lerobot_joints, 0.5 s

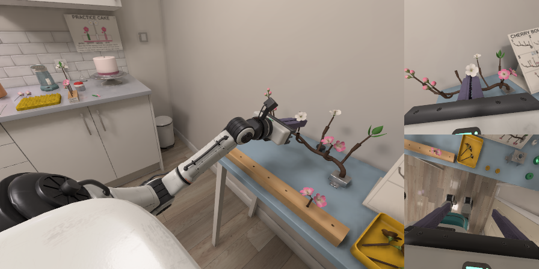R joints 154 37 -105 101 -35 105 -115, 299 -160 347, 0 0 -100, 0 -100 0, 128. L joints 32 26 -14 102 29 -42 2, 702 218 182, 95 -28 -12, -29 -96 -7, 3. Torso joints 306. Base. Camera 128 68 445, 55 64 -54, 76 -65 0
{"right_j1.pos": 154.4, "right_j2.pos": 37.0, "right_j3.pos": -105.4, "right_j4.pos": 101.2, "right_j5.pos": -35.5, "right_j6.pos": 105.2, "right_j7.pos": -115.4, "right_grip.pos": 100, "left_j1.pos": 32.0, "left_j2.pos": 25.6, "left_j3.pos": -13.6, "left_j4.pos": 102.1, "left_j5.pos": 28.6, "left_j6.pos": -42.5, "left_j7.pos": 2.5, "left_grip.pos": 3, "t1.pos": 305.7, "forward.pos": 0.0, "left.pos": 0.0, "turn_left.pos": 0.0}

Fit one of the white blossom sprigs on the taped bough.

{"right_j1.pos": 154.4, "right_j2.pos": 37.0, "right_j3.pos": -105.3, "right_j4.pos": 101.2, "right_j5.pos": -35.5, "right_j6.pos": 105.2, "right_j7.pos": -115.4, "right_grip.pos": 100, "left_j1.pos": 31.2, "left_j2.pos": 25.3, "left_j3.pos": -13.9, "left_j4.pos": 100.7, "left_j5.pos": 28.4, "left_j6.pos": -40.3, "left_j7.pos": 1.8, "left_grip.pos": 0, "t1.pos": 305.7, "forward.pos": 0.2, "left.pos": 0.0, "turn_left.pos": 0.0}
